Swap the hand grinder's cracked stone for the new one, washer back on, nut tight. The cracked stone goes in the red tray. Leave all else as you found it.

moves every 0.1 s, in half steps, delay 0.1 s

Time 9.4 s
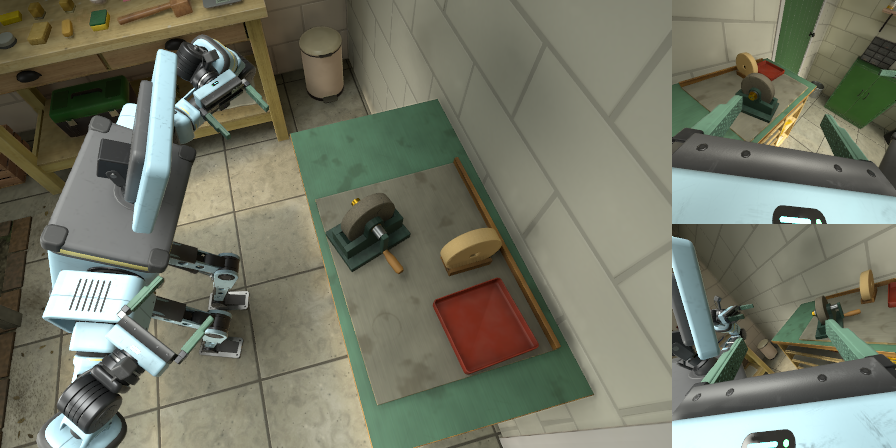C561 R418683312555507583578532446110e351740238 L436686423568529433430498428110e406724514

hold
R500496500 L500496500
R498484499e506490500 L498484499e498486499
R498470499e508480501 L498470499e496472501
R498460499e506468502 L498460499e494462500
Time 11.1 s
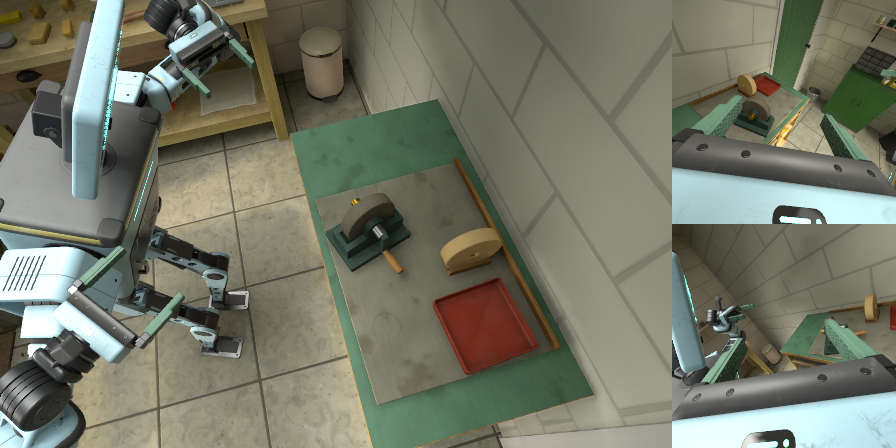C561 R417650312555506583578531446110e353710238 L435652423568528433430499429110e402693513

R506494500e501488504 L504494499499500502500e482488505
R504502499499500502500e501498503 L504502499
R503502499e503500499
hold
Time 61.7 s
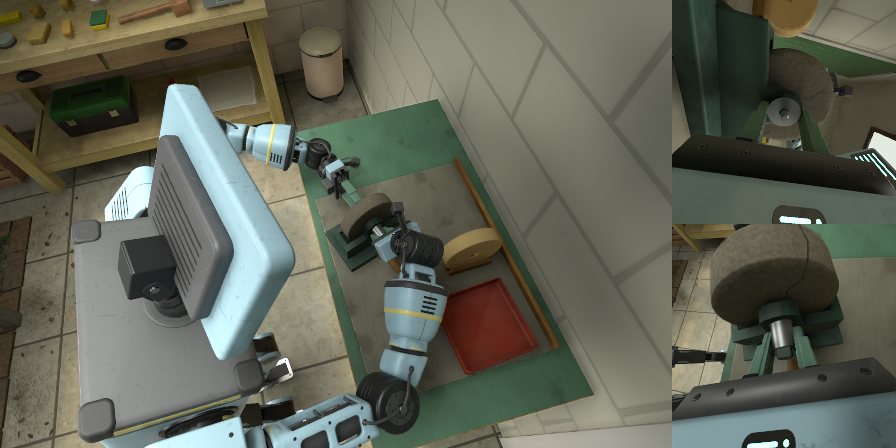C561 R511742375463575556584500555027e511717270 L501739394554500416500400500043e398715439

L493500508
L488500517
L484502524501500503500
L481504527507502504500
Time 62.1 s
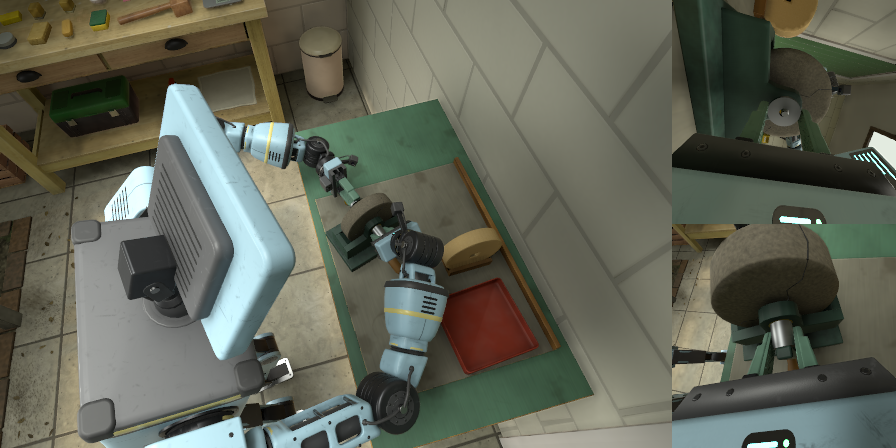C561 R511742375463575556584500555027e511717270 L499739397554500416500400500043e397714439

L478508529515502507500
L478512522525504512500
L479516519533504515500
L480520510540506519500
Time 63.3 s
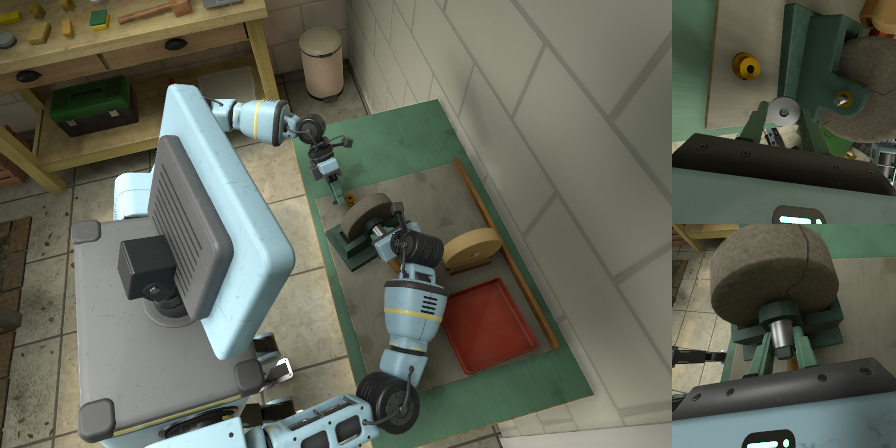C561 R511742375463575556584500555027e511717270 L487750405529579446531438427043e394698443

L483520507546506521500e535490501
L485522508546506521500e542494499
L485522508544506520500
L486526506540506519500
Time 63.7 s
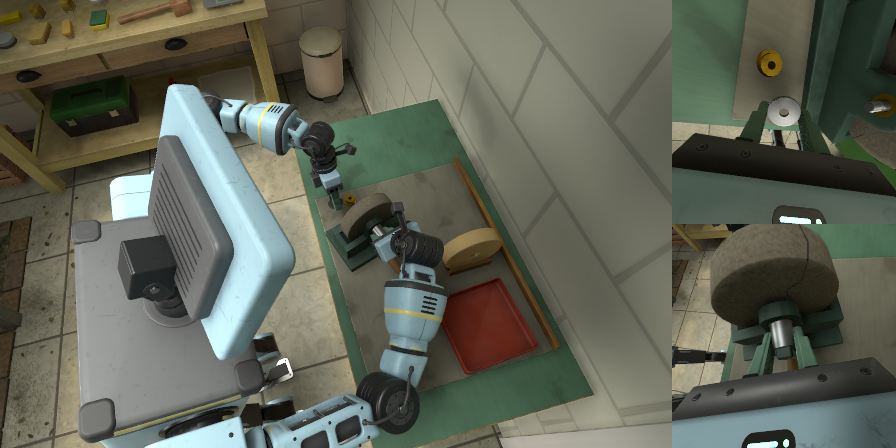C561 R511742375463575556584500555027e511717270 L484754406515595471534468412043e401697443

L488530505534504517500
L491532503525502512500
L493534502517502507500
L496528501509502505500
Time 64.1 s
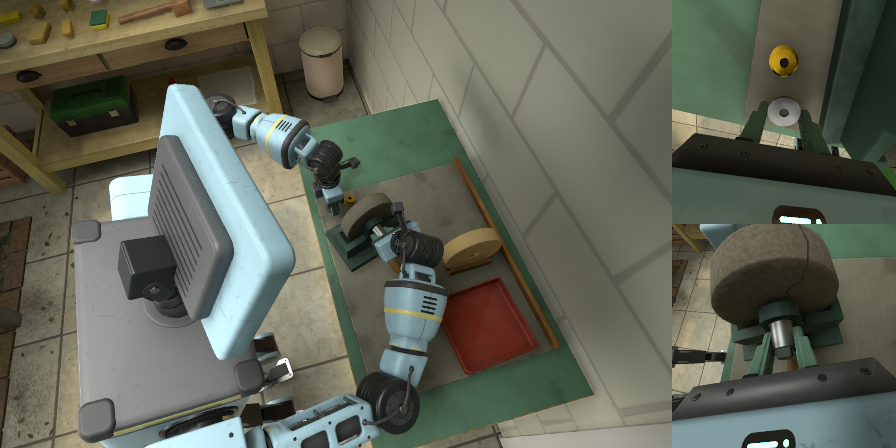C561 R511742375463575556584500555027e511717270 L481761407502600497534496406043e410699441

L497522501
L500512500
L500506500
hold
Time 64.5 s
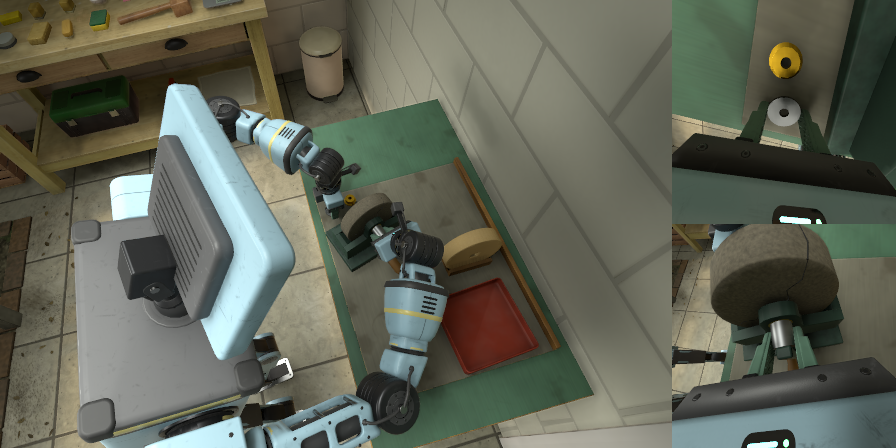C561 R511742375463575556584500555027e511717270 L481766408500600500533500406043e412701441

hold
R501500496 L500502500500500500519
R504500493
R509500486
R513500479 L501500496
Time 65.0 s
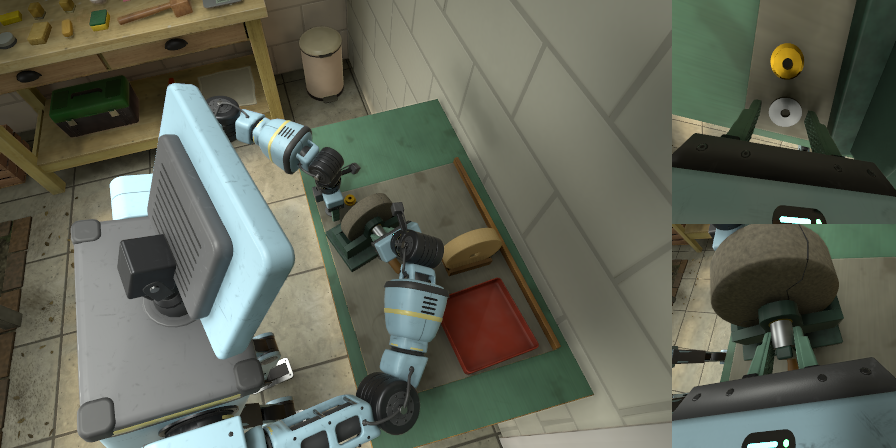C561 R511742374464575556584500555027e511717270 L480766408500600500533500406061e411701441

R517500474 L501492496
R519500468 L501480498
R522500465 L501462498503498497500
R522498463 L501448496504498493500
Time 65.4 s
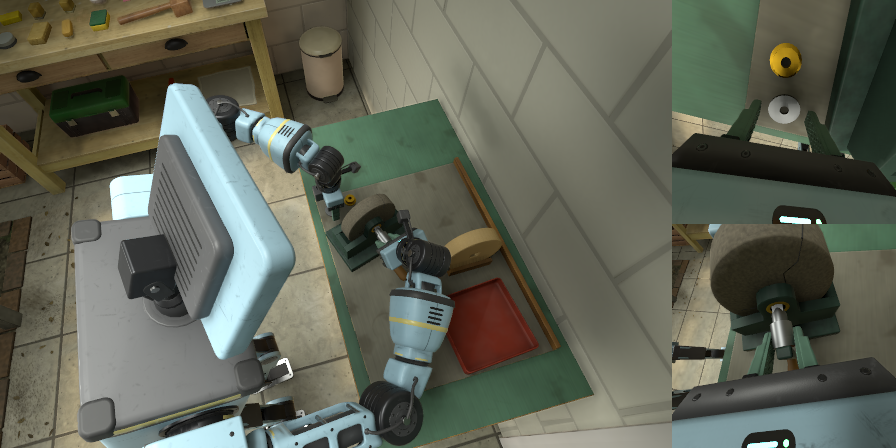C561 R514742369463574556584500554027e512718266 L481763408500600501533500406062e412701441

R520498464 L502438494506496487500
R522498463 L504430495509492480500
R526498458 L504430493512490475500
R527498454 L505434491513490473500
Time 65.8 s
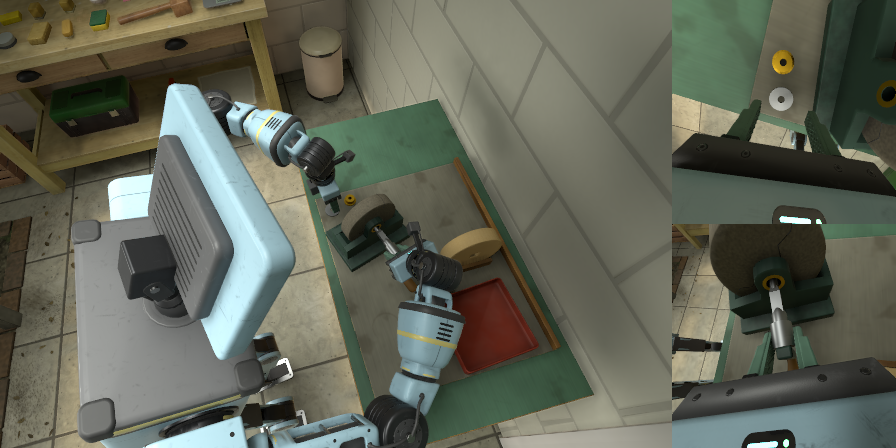C561 R519742361464575556584500554027e514718259 L481749406512599507537502407062e409697442

R528498452 L506436489514490471500e486476504
R528496452 L507438490514490471500
R525490449 L508438488514490471500
R519482445 L509438486514490471500
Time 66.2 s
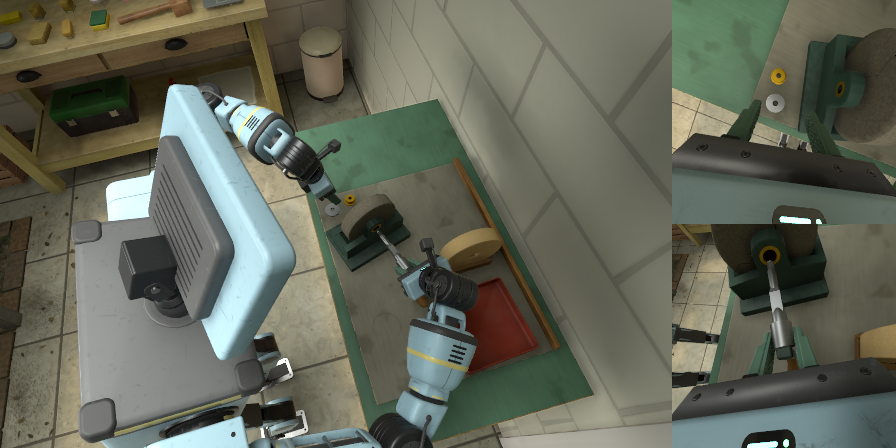C561 R525742350463575556584500554027e515719251 L483735404533593519545502411062e406692443

R513476439 L513438479514490471500
R510468434 L518438470513490473500
R509464425 L527444456512492476500
R508468421 L537454444510494480500e591484477
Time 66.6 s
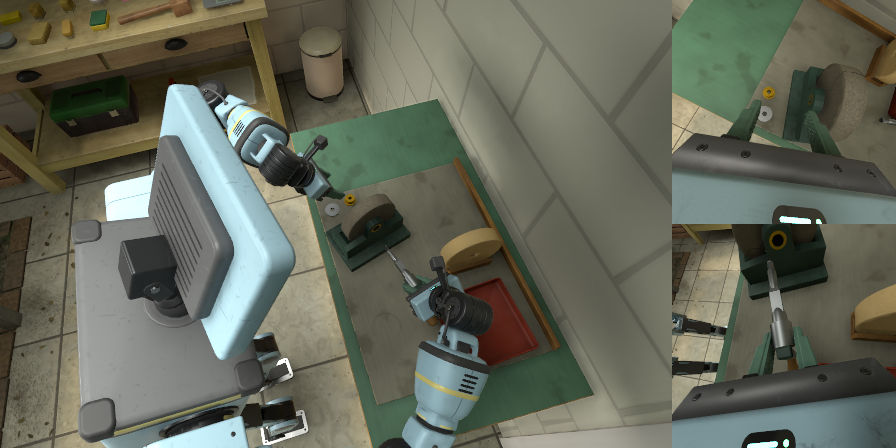C561 R529736337464575556584500554027e516718240 L486721399549581531552501415062e410690442

R506474414 L543470436506496487500
R506480408 L546482435504496495500e599482464
R506486401 L542496446501498498500e579476464
R507488397 L535504463e548470473
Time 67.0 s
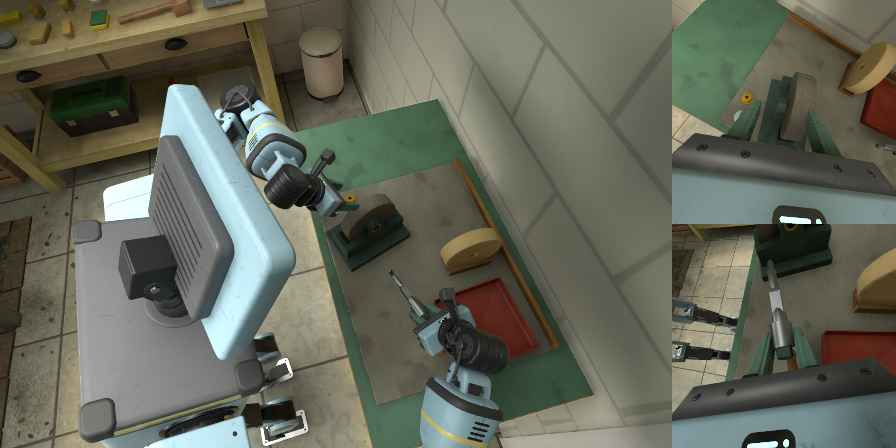C561 R530731320464575556584500554027e515716224 L494715387555576535555500416062e431687436

R506490397 L524508483e524480484
R506492397 L514508494e508486494
R506494395498500499500 Le503498497
R506494397
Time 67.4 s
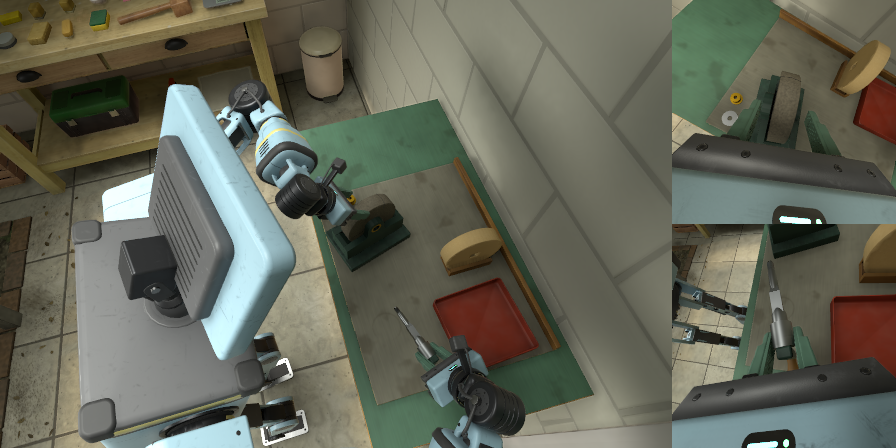C561 R532730297463574556584501554027e509714206 L500717382555576536555500416062e438682432

R505496405
R506494422500498500500
R505496445
R503498465
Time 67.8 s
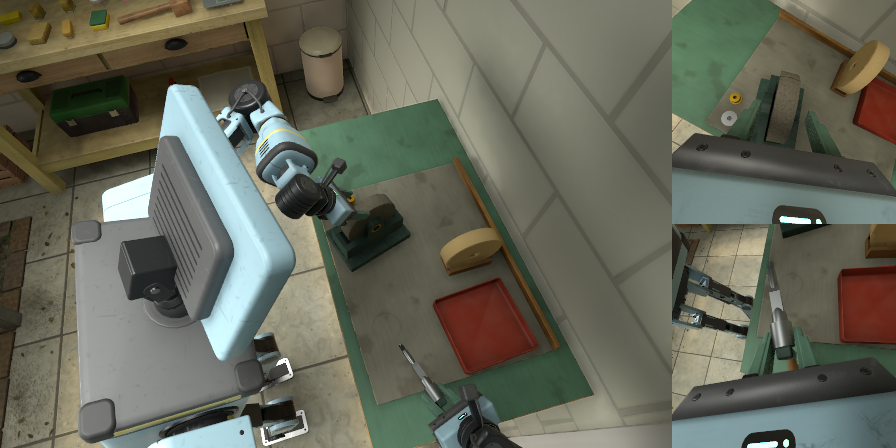C561 R533728275463575556584500555027e502711192 L500717381555576535555500416062e438682432

R501500484
hold
R500498500
hold
L500502500502500501490
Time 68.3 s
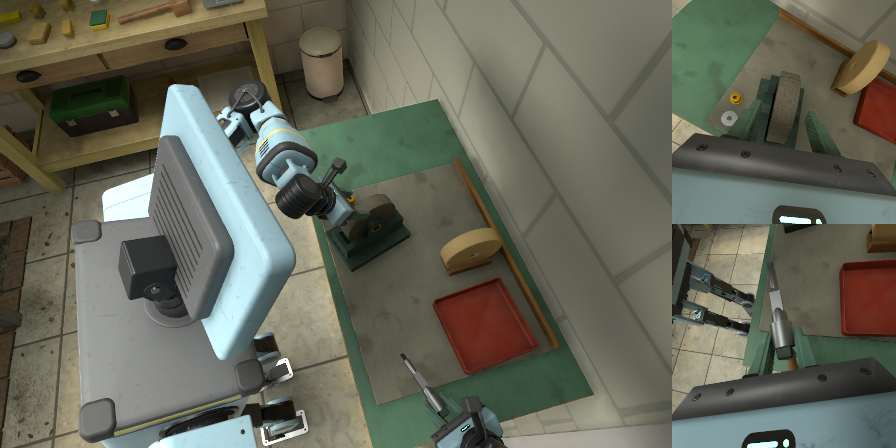C561 R534728272463575555584501555027e500710190 L500717381555576535555500416062e438682432

L504504501
L505508504
L509514505
L514518509
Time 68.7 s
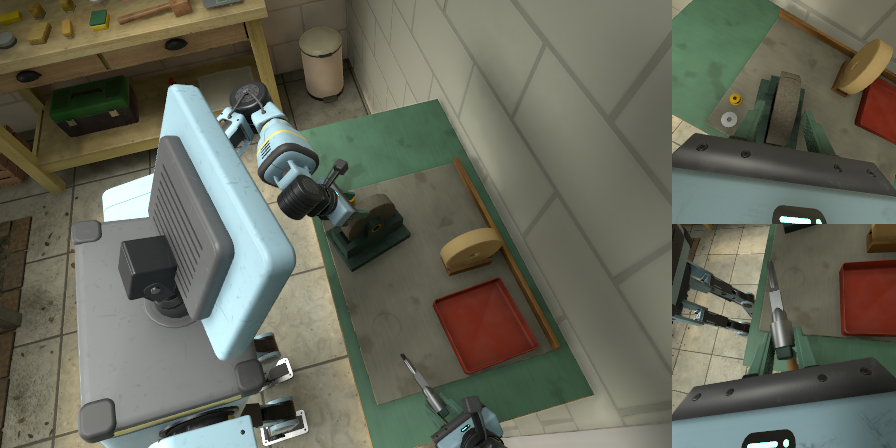C561 R534728272463575555584501555027e500710190 L501718382555576536555501416052e439683432

L518524510498502499500
L520528510
L519530512
L521528513
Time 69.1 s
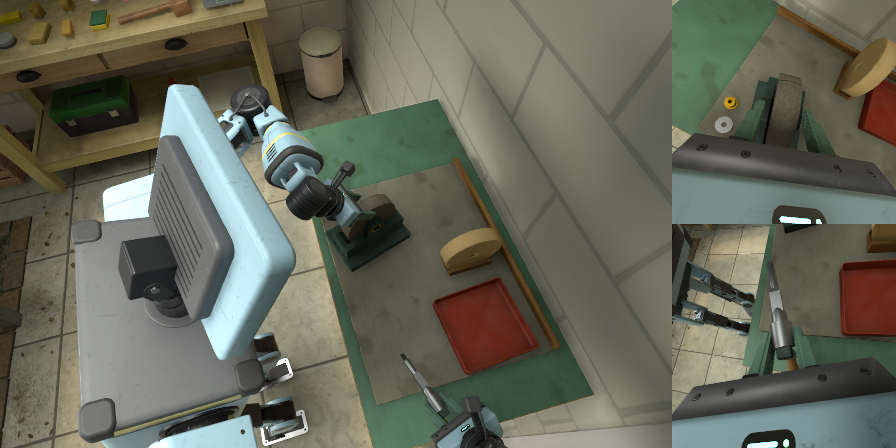C561 R534728272463575555584501555027e500710190 L505723384555576535554500416052e438686432

L520524510
L514522509e497504501
L510516507
L507508504
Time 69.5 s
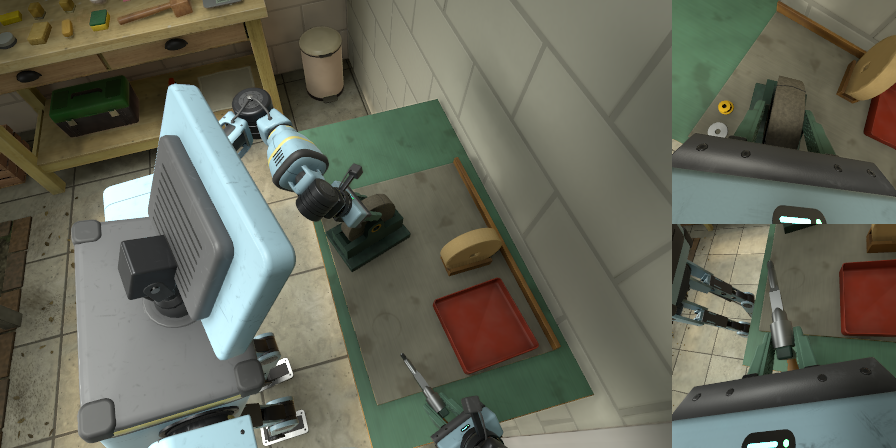C561 R534728272463575555584501555027e500710190 L509728386555576535554500416052e438688432

L502506501
hold
L500500500
hold
L500500500500500500460
L500500500500500500460
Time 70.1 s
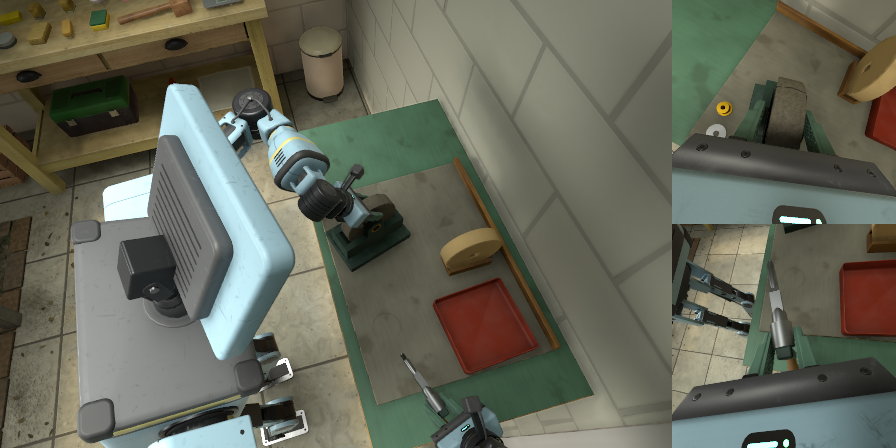C561 R534728272463575555584501555027e500709190 L510730387555576535554500416052e437689432

L500500500500500500460
L499500502500500500464
L499498502
L499492502
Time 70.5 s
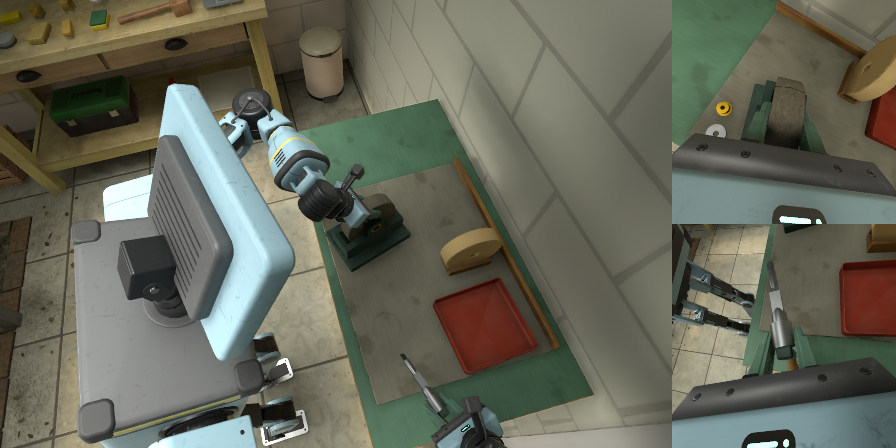C561 R534728272463575555584501555027e500709190 L510730387555576535554500416036e437689432

L499482502
L498462499
L499442497
L497424495
